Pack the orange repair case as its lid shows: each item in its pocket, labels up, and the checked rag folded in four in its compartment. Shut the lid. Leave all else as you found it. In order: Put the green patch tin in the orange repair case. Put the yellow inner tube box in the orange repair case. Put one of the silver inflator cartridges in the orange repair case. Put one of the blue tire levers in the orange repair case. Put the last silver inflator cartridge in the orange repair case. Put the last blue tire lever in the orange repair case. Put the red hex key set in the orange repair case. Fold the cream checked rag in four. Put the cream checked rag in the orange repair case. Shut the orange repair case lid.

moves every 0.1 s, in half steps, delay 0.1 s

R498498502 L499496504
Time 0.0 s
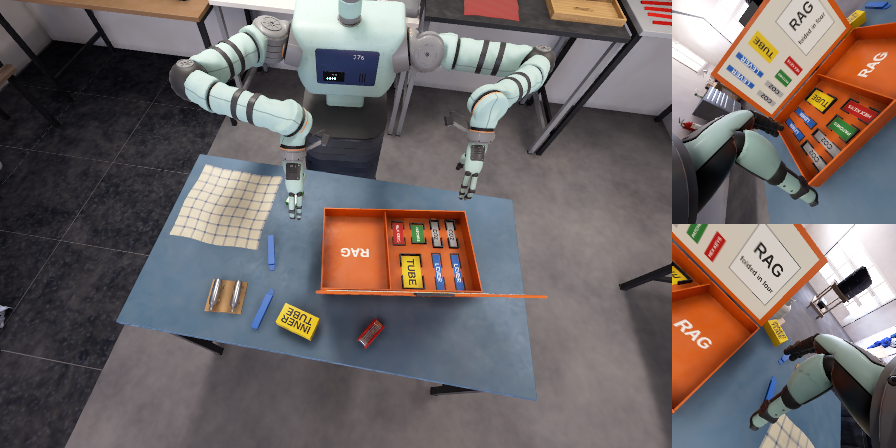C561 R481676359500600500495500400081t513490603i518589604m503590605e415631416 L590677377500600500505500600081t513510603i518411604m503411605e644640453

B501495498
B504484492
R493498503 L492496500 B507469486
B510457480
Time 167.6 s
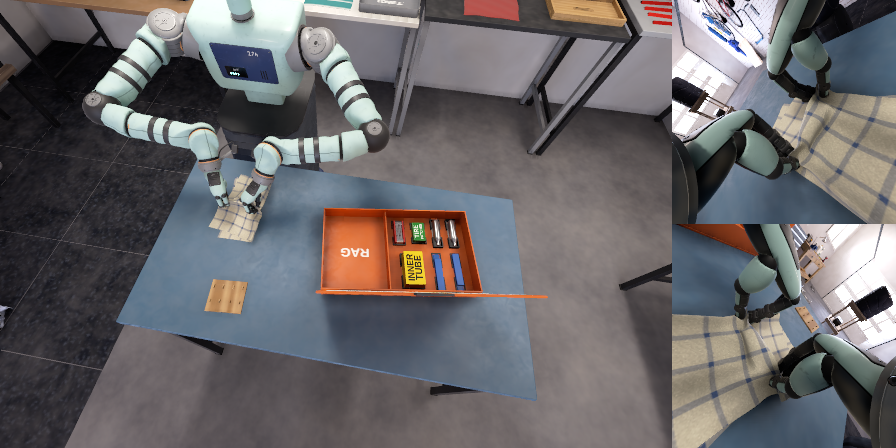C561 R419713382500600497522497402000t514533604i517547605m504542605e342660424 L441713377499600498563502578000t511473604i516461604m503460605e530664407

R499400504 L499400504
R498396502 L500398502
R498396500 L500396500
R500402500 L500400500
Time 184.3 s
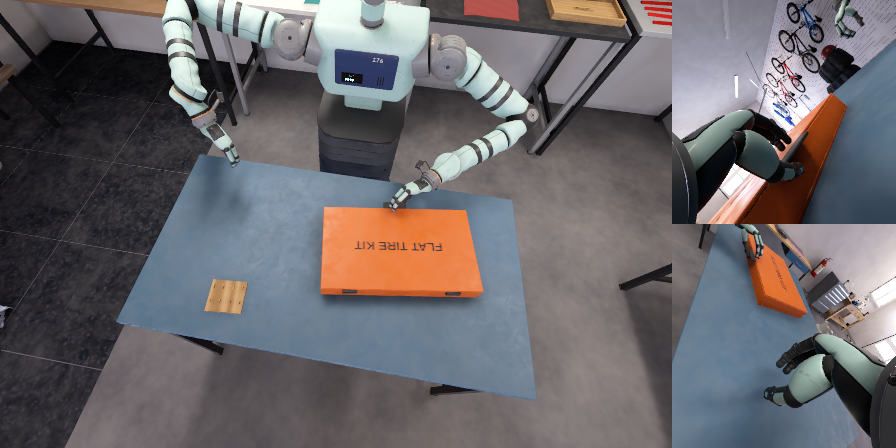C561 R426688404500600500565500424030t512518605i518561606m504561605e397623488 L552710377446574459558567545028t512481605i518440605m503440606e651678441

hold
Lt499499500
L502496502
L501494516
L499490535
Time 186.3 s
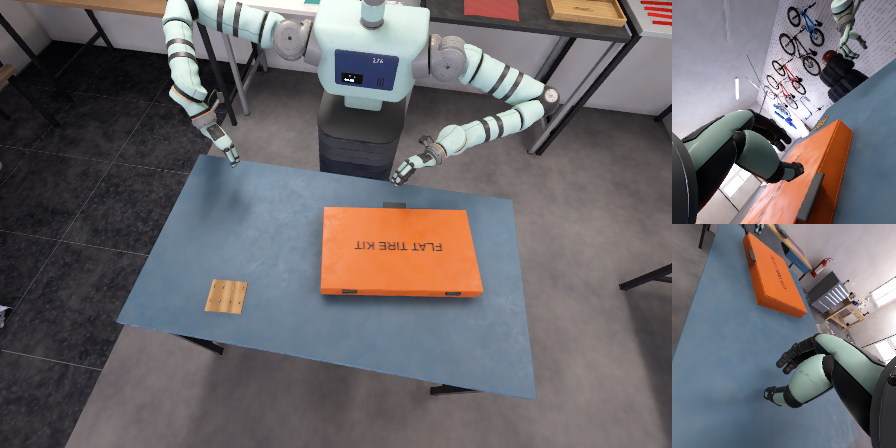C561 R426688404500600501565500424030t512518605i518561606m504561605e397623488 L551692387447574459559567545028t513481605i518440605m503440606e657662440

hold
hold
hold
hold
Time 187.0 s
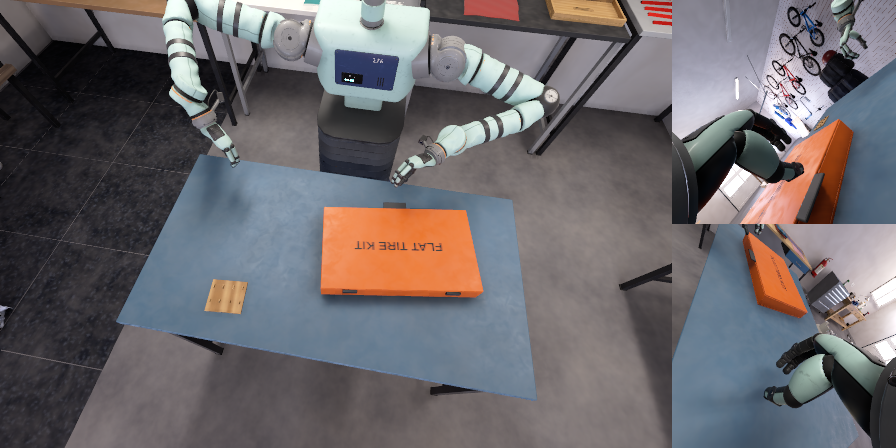C561 R426688404500600501565500424030t512518605i518561606m504561605e397623488 L551692387446574459559567545028t513481605i518440605m503440606e657662440

done
